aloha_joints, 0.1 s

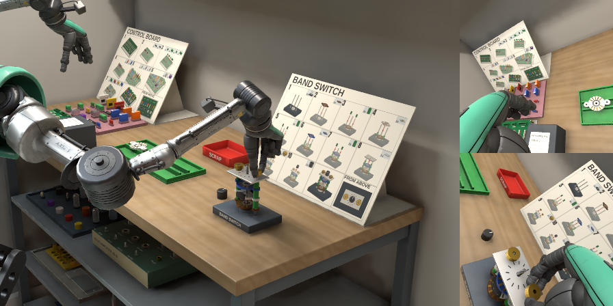R joints -39 64 79 83 92 -85 -38, 316 -673 978, 0 0 -100, 99 10 0, 14, tips 14 34 124, 24 62 125, 7 63 125, -10 43 56, -22 42 51. L joints 121 13 -81 90 -105 95 -105, 506 -67 1127, 0 0 -100, -100 0 0, 96, tips 15 12 123, 21 -106 124, 4 -106 125, -13 -107 122, -28 -104 102. Torso joints 211. Base. Camera -989 -1151 1525, 87 36 -34, 39 -92 1
[2.110, 0.224, -1.412, 1.569, -1.836, 1.664, -1.829, 1.00, 0.015, 0.012, 0.123, 0.021, -0.106, 0.124, 0.004, -0.106, 0.125, -0.013, -0.107, 0.122, -0.028, -0.104, 0.102, -0.680, 1.111, 1.374, 1.444, 1.603, -1.476, -0.668, 0.14, 0.014, 0.034, 0.124, 0.024, 0.062, 0.125, 0.007, 0.063, 0.125, -0.010, 0.043, 0.056, -0.022, 0.042, 0.051, 0.211, 0.000, 0.000, 0.000]

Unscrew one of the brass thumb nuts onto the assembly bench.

[2.110, 0.224, -1.412, 1.569, -1.837, 1.664, -1.829, 1.00, 0.015, 0.012, 0.123, 0.021, -0.106, 0.124, 0.004, -0.106, 0.125, -0.013, -0.107, 0.122, -0.028, -0.104, 0.102, -0.679, 1.116, 1.381, 1.442, 1.603, -1.484, -0.665, 0.00, 0.015, 0.043, 0.121, 0.023, 0.057, 0.123, 0.007, 0.058, 0.123, -0.010, 0.043, 0.056, -0.021, 0.041, 0.052, 0.211, 0.000, 0.000, 0.000]
